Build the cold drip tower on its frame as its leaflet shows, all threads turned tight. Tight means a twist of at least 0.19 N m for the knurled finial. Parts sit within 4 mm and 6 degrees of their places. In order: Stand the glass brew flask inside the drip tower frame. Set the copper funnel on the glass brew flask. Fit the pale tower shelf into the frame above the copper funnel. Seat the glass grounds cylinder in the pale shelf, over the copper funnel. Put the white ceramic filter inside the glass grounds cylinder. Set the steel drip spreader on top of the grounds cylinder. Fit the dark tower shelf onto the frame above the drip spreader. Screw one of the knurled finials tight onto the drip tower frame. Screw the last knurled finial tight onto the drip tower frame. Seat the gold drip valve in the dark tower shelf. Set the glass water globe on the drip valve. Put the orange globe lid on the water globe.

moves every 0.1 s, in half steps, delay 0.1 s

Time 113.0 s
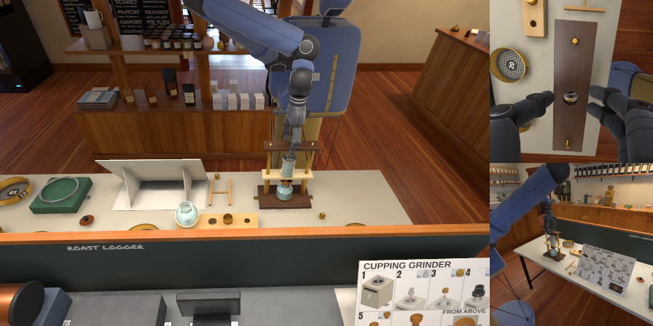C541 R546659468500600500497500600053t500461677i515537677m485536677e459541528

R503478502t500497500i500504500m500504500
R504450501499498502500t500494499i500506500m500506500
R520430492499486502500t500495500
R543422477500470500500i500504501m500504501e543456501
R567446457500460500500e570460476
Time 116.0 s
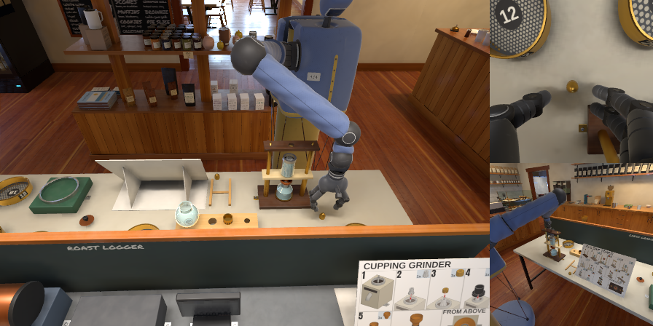C541 R587721439500600500400500506058t500459677i515540678m485540679e503576481

R500558503t500507499i500494499m500494499e501556484
R503548502t500504500i500496500
R503538502t500509499i500492499m500492499
R500524503t500500501i500499500m500499500
Rt500500501i500499500m500499500
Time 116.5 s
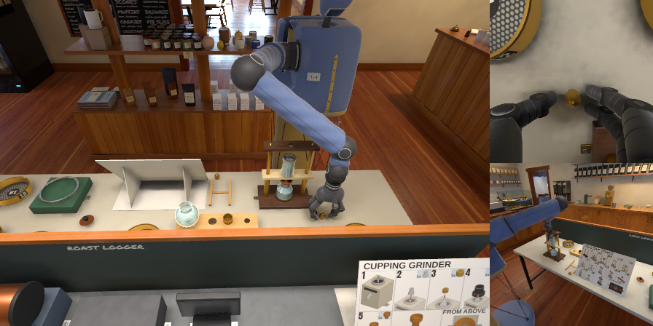C541 R587735439500600500400500506041t500468676i515531678m485531678e503589477

hold
Rt500499500i500501501m500501501
Rt500502500i500499501m500500501
Rt500506500i500496501m500496501
Rt500505500i500495500m500495500
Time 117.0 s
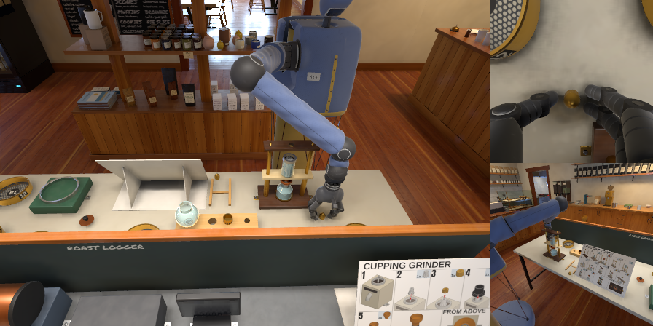C541 R587735439500600500400500506040t500468677i515530678m485531678e502590477

Rt500505500i500495500m500495500
R503502502500500500500t500505500i500494500m500494500
Rt500505500m500495500
Rt500505500i500495500m500495500
Rt500506500i500494500m500495500
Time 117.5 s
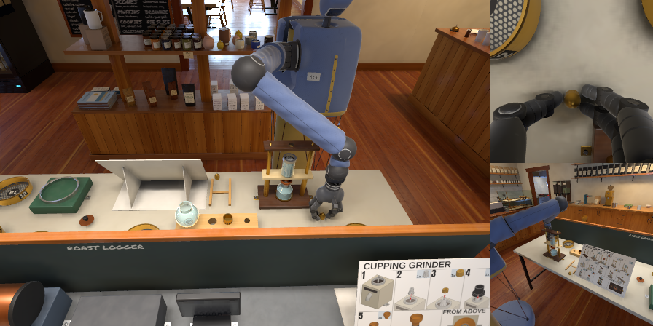C541 R587735439500600500400500506026t500476677i515525678m485524678e503590477

Rt500506500m500495500
Rt500506500i500494500m500495500
Rt500501500i500494500m500498500
Ri500494500m500499500
R500502503t500500499i500498499
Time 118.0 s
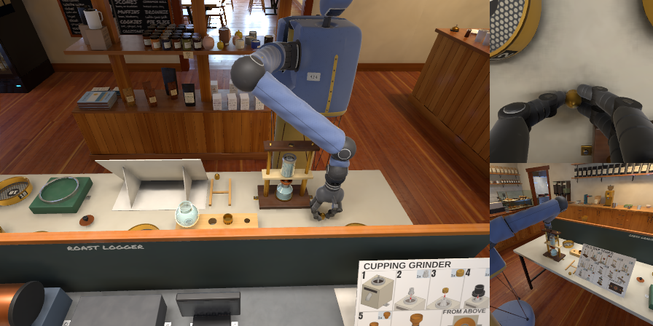C541 R587735439500600500400500506017t500479677i515517679m485520679e503590477

Rt500508497i500496498m500495498
Rt500516494i500492496m500489496
Rt500522491i500487494m500484494
Ri500487495
R500478503500498500500i500487495m500484494
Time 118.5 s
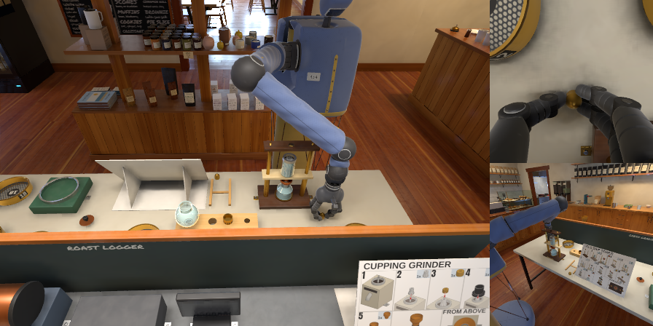C541 R587735439500600500400500506013t500482676i515515677m485519678e503590477

R500446503500494500500
R502412504499484502500
R502392504499470502500e496426524
R503382502500464500500e497418529
R502378501500462500500e497420532
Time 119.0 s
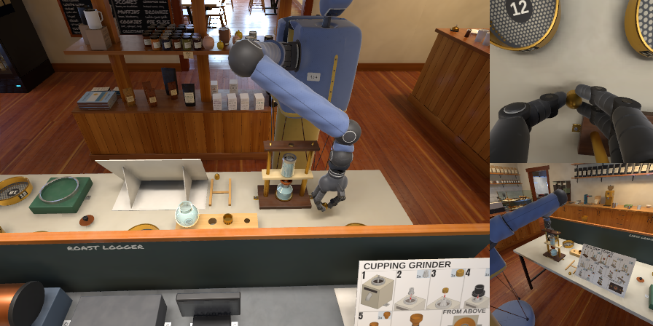C541 R587715439500600499401500489013t500482676i515515677m485519678e501578481

R503378502502460501500e499424533
R503376502502460501500e500426534
R503378502502462501500e501426537
R500380503502462501500e504428539
R500380503502462501500e506430541
